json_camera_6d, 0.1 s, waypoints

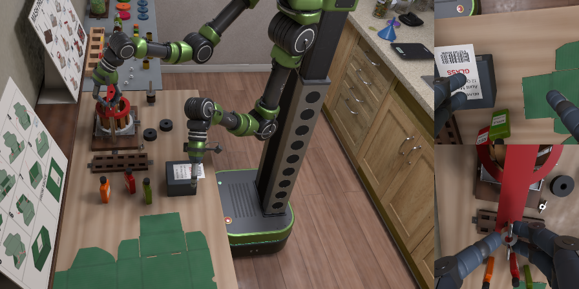R -410 -159 1452, -8 75 65, 91 -21 35, 9, tips 0 -14 145, 12 13 147, -12 12 146. L -78 95 1323, -9 71 69, -2 70 -72, 90, tips 0 54 146, 12 -53 147, -12 -52 146. Base. Camera 1170, 9 -71 -69
{"right": {"position": [-0.410, -0.159, 1.452], "rotation": [-0.407, -0.621, 0.670, 0.910, -0.214, 0.354], "gripper": 0.009, "thumb": [0.000, -0.014, 0.145], "index": [0.012, 0.013, 0.147], "middle": [-0.012, 0.012, 0.146]}, "left": {"position": [-0.078, 0.095, 1.323], "rotation": [0.996, 0.080, 0.049, -0.021, 0.695, -0.719], "gripper": 0.090, "thumb": [0.000, 0.054, 0.146], "index": [0.012, -0.053, 0.147], "middle": [-0.012, -0.052, 0.146]}, "base": [0.000, 0.000, 0.000]}

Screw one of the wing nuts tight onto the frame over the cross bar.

{"right": {"position": [-0.411, -0.155, 1.459], "rotation": [-0.402, -0.622, 0.671, 0.912, -0.210, 0.352], "gripper": 0.000, "thumb": [0.000, -0.008, 0.143], "index": [0.012, 0.008, 0.145], "middle": [-0.012, 0.009, 0.145]}, "left": {"position": [-0.079, 0.095, 1.324], "rotation": [0.995, 0.082, 0.050, -0.021, 0.691, -0.723], "gripper": 0.090, "thumb": [0.000, 0.054, 0.146], "index": [0.012, -0.052, 0.147], "middle": [-0.012, -0.053, 0.146]}, "base": [0.000, 0.000, 0.000]}
